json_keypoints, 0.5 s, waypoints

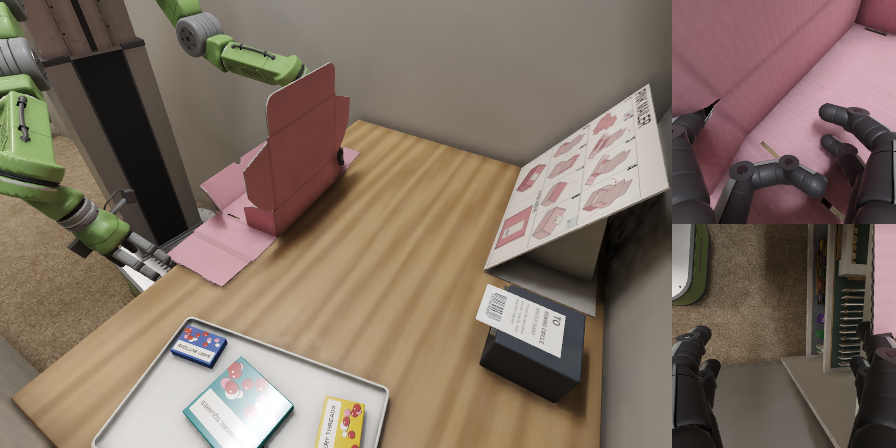R 508 -250 766, 16 31 -94, 96 17 22, 126, tips 18 -74 147, 18 74 147, -18 74 146, -18 -74 147. L 604 159 838, 67 -41 -62, -62 -76 -17, 87, tips 18 37 140, 18 -65 146, -18 22 98, -18 46 147. Base. Camera 1096 -362 1318, -46 57 -68, 76 64 3
{"right": {"points": [488.7, -287.4, 878.6, 438.3, -262.5, 749.8, 578.6, -238.1, 782.5], "thumb": [18.3, -74.2, 146.6], "index": [18.4, 74.0, 146.6], "middle": [-18.4, 74.4, 146.2], "ring": [-18.4, -73.7, 146.7]}, "left": {"points": [523.8, 208.0, 912.1, 571.1, 118.1, 828.8, 637.4, 199.5, 846.9], "thumb": [18.3, 37.5, 139.6], "index": [18.4, -65.1, 145.9], "middle": [-18.4, 21.7, 97.7], "ring": [-18.4, 45.7, 147.0]}, "base": [0.0, 0.0, 0.000]}

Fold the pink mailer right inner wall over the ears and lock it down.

{"right": {"points": [497.9, -257.7, 951.4, 434.9, -238.9, 827.2, 577.6, -213.0, 844.7], "thumb": [18.3, -73.9, 147.0], "index": [18.4, 74.4, 146.0], "middle": [-18.4, 74.3, 146.2], "ring": [-18.4, -73.5, 146.1]}, "left": {"points": [520.0, 206.1, 895.0, 571.6, 124.5, 810.2, 629.2, 194.0, 828.3], "thumb": [18.3, 37.9, 139.9], "index": [18.4, -61.2, 147.0], "middle": [-18.4, 21.6, 97.7], "ring": [-18.4, 60.3, 144.9]}}
